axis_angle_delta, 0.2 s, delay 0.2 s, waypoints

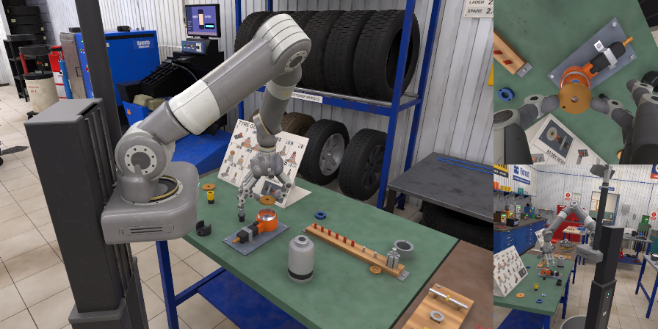R 388 313 130, -1 1 -100, -100 5 1, 48, tips 0 -38 161, 30 94 176, 0 33 163, -30 95 176. Base. Camera 229 -784 752, 8 91 -40, 100 -9 -2

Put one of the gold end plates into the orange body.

position: -0.1 0.0 -0.8; rotation: -0.23 0.80 -0.55 0.5; gripper: 3.3; thumb: 0.0 1.2 -0.6; index: 0.0 0.0 0.0; middle: 0.0 -2.0 -0.9; ring: 0.0 0.0 0.0
base: 0.1 0.0 0.0
